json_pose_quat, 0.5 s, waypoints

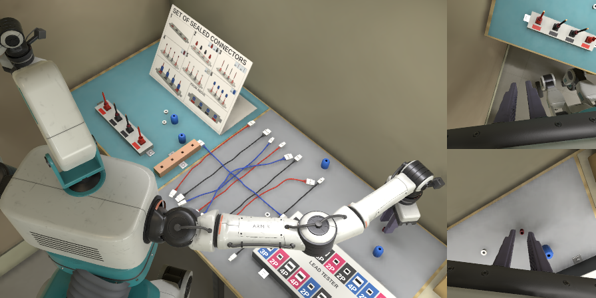R 314 -760 42, 0 0 -100, -94 -34 0, 27. L 371 315 208, 0 0 -100, -10 -100 0, 20. Base. Camera -412 -464 1278, 57 15 -81, 26 -97 0
{"right": {"position": [0.314, -0.760, 0.042], "rotation": [0.000, 0.819, -0.574, 0.001], "gripper": 0.027}, "left": {"position": [0.371, 0.315, 0.208], "rotation": [0.001, -0.999, 0.049, -0.002], "gripper": 0.020}, "base": [0.000, 0.000, 0.000]}

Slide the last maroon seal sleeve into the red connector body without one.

{"right": {"position": [0.314, -0.761, 0.023], "rotation": [0.001, 0.819, -0.574, 0.000]}}
